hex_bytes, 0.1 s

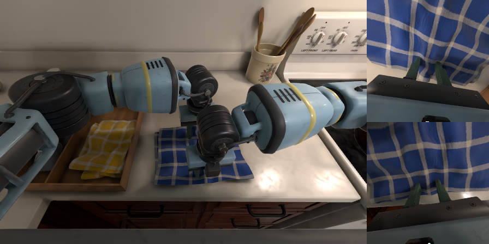R 63 446 198, 0 100 3, 99 0 13, 38. L 45 445 335, 1 100 -3, -99 0 -13, 38. Base. Head 0 49. Camera 1374, 0 75 66, 100 0 0

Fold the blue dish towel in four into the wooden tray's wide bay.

800800800800800800B1C800800800800800800B12800800800800800
